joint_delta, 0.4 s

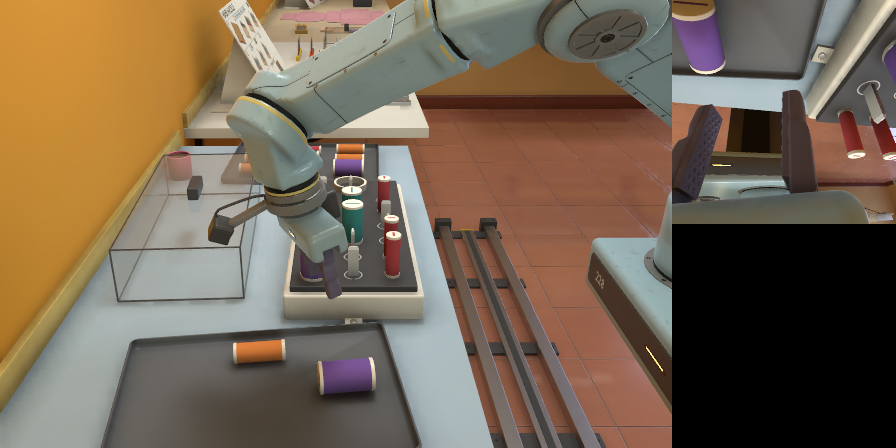R joints -40 57 -54 91 17 80 108, 582 73 129, -19 -10 -98, 44 -90 0, 45. Torso joints 523. Base. Camera 547 761 514, 1 -90 -43, -100 -1 0

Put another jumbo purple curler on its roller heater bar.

R544627543306376795630500
